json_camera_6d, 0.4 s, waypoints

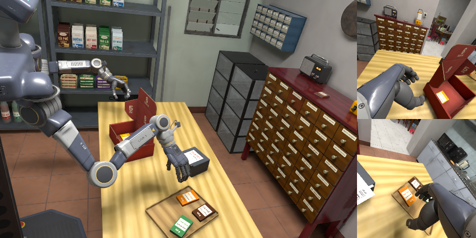R -8 231 1156, -15 84 51, 81 40 -42, 66, tips 15 6 124, 21 87 126, 4 87 125, -12 87 121, -27 89 109. L -327 -128 1540, 20 95 -25, -91 9 -40, 45, tips 15 -17 124, 21 -76 125, 4 -77 125, -13 -77 122, -27 -79 109. Base. Camera 1727, 15 -85 -51
{"right": {"position": [-0.008, 0.231, 1.156], "rotation": [0.561, -0.353, 0.749, 0.813, 0.404, -0.419], "gripper": 0.066, "thumb": [0.015, 0.006, 0.124], "index": [0.021, 0.087, 0.126], "middle": [0.004, 0.087, 0.125], "ring": [-0.012, 0.087, 0.121], "little": [-0.027, 0.089, 0.109]}, "left": {"position": [-0.327, -0.128, 1.540], "rotation": [0.360, -0.310, -0.880, -0.911, 0.086, -0.403], "gripper": 0.045, "thumb": [0.015, -0.017, 0.124], "index": [0.021, -0.076, 0.125], "middle": [0.004, -0.077, 0.125], "ring": [-0.013, -0.077, 0.122], "little": [-0.027, -0.079, 0.109]}, "base": [0.000, 0.000, 0.000]}

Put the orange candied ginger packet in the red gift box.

{"right": {"position": [0.057, 0.262, 1.131], "rotation": [0.844, -0.158, 0.512, 0.515, 0.507, -0.692], "gripper": 0.067, "thumb": [0.015, 0.007, 0.124], "index": [0.021, 0.088, 0.126], "middle": [0.004, 0.088, 0.125], "ring": [-0.012, 0.087, 0.121], "little": [-0.027, 0.089, 0.109]}, "left": {"position": [-0.326, -0.128, 1.541], "rotation": [0.360, -0.311, -0.880, -0.911, 0.086, -0.404], "gripper": 0.045, "thumb": [0.015, -0.017, 0.124], "index": [0.021, -0.076, 0.125], "middle": [0.004, -0.077, 0.125], "ring": [-0.013, -0.077, 0.122], "little": [-0.027, -0.079, 0.109]}, "base": [0.000, 0.000, 0.000]}
